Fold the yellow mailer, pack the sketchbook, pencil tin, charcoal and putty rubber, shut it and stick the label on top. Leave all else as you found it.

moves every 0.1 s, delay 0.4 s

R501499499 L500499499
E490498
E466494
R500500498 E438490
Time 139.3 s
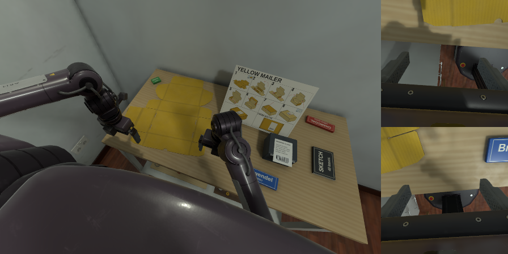C558 R526647309500600500593500464110e555623229 L435644327500600500593500464110e381555281 E522558

L501499498 E422487
E428488
E454492
hold
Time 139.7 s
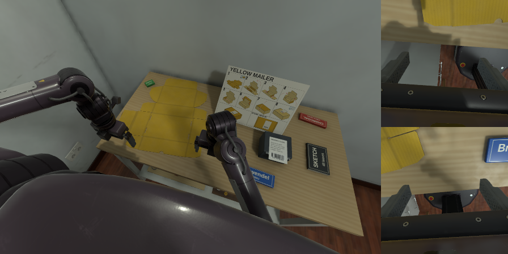C557 R520647311500600500596500472110e555623233 L427644321500600500596500472110e378555271 E517557

hold
hold
hold
hold
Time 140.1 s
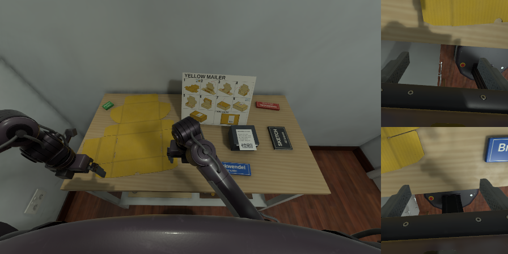C555 R499648312500600500600500498110e553624246 L407645297500600500600500498110e372556236 E502555

hold
B500501500
B501507501
B503515503
B503517504
B502510502
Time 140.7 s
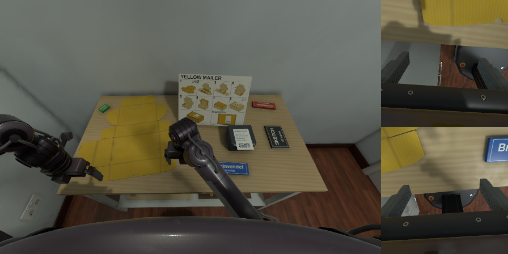C554 R497648312500600500600500501110e552624247 L405645294500600500600500501110e372556232 E500554

hold
B500500500
B500501500
B500503501
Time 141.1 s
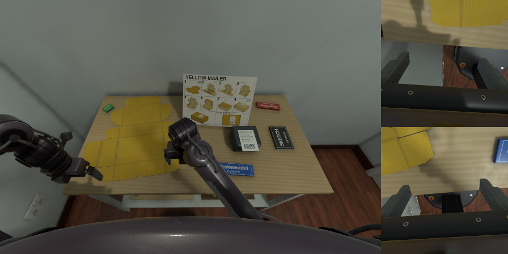C554 R497648312501600500600499501110e553624247 L405646294500600500600500501110e373556232 E500554

B500504501
B501505501
B501506501
B501507501
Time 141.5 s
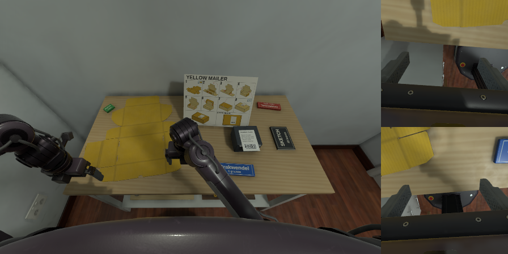C554 R497648312500600500600500501110e551624247 L405645294499600500600501501110e371556233 E500554

B501507501
B501507502
B501508502
B502509502
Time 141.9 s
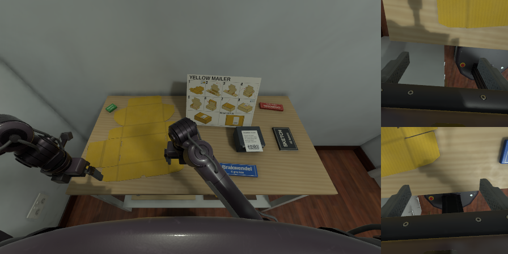C554 R497648312500600500600500501110e553624247 L405645294500600500600500501110e373556232 E500554

B502509502
B502509502
B502510502
B501510502
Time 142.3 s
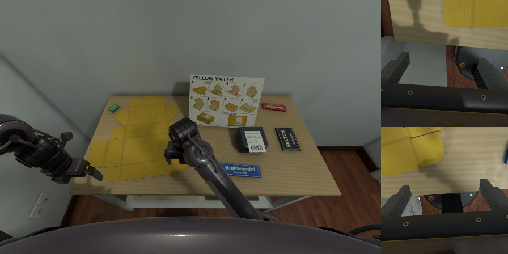C554 R497648312500600500600500501110e552624247 L405645294500600500600500501110e372556232 E500554

B501510502
B502510502
B502511502
B502511502
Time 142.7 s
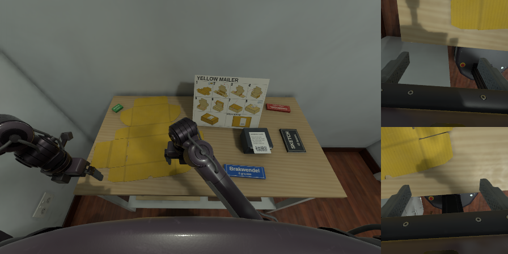C554 R497648312500600500600500501110e553624247 L405645294500600500600500501110e372556232 E500554

B502510502
B501509502
B501509502
B502509502
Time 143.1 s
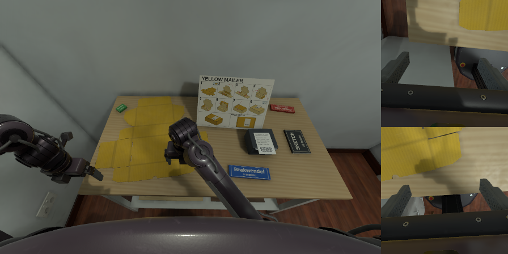C554 R497648312500600500600500501110e553624247 L405645294500600500600500501110e373556232 E500554

B502509501
B501508501
B501508502
R501499499 B501507502
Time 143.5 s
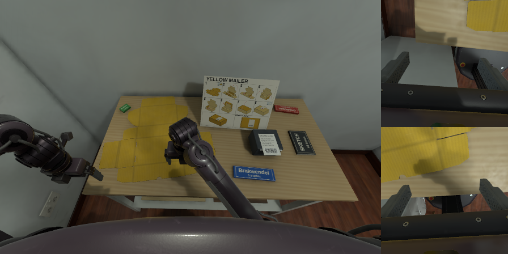C554 R497648312500600500600500501110e553624247 L405645294500600500600500501110e372556232 E500554

B501506501
B501505501
B501505501
B501504501
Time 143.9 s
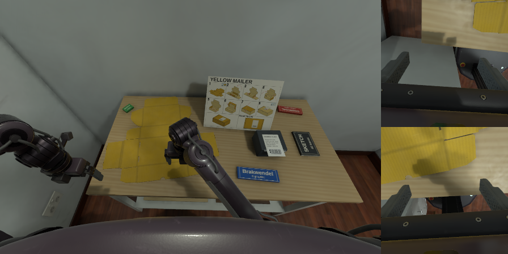C554 R497648312500600500600500501110e553624247 L405645294500600500600500501110e373556232 E500554

B500503500
hold
B500501500
hold
